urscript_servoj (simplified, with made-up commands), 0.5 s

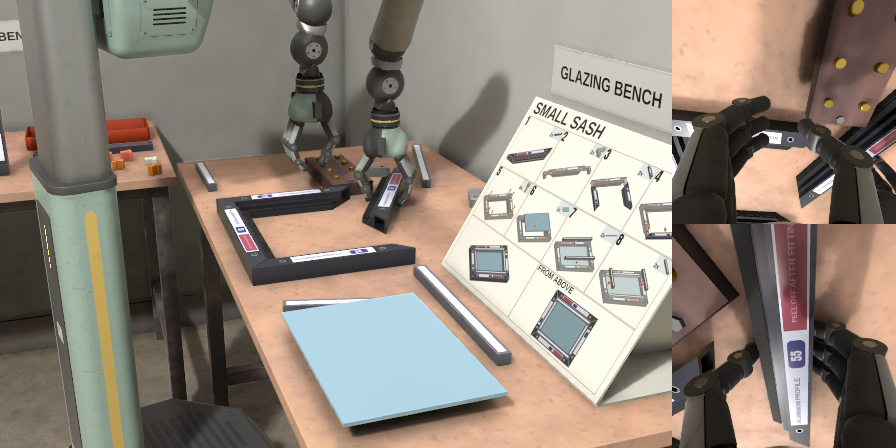R joints 91 22 -129 98 -53 -5 -155, 481 -143 18, 1 -2 -100, 75 -66 2, 49, tips 0 -35 144, 23 32 147, 0 32 146, -23 32 147. L joints 89 3 -113 108 -68 -8 3, 369 -28 82, 0 1 -100, 98 -19 0, 30, tips 0 24 145, 23 -23 147, 0 -24 146, -23 -23 146. Torso joints 807. Base. Camera -388 -1461 548, 46 81 -35, 87 -50 -1
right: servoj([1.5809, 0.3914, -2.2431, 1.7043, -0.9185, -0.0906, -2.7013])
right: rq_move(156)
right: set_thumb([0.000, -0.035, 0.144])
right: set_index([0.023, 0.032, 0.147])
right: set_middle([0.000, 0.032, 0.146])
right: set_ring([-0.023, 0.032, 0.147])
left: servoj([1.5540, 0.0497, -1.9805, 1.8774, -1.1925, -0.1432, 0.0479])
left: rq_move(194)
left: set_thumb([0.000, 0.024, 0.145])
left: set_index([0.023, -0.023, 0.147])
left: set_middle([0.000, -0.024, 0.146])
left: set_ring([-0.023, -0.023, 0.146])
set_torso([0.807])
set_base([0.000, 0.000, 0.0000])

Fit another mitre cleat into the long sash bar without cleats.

right: servoj([1.5828, 0.3932, -2.2424, 1.7076, -0.9195, -0.0902, -2.7003])
right: rq_move(187)
right: set_thumb([0.000, -0.007, 0.136])
right: set_index([0.023, 0.017, 0.143])
right: set_middle([0.000, 0.017, 0.143])
right: set_ring([-0.023, 0.016, 0.143])
left: servoj([1.5204, 0.1464, -1.9145, 1.5807, -1.2224, -0.0629, 0.3321])
left: set_thumb([0.000, 0.025, 0.145])
left: set_middle([0.000, -0.023, 0.146])
set_base([0.000, 0.000, 0.0001])
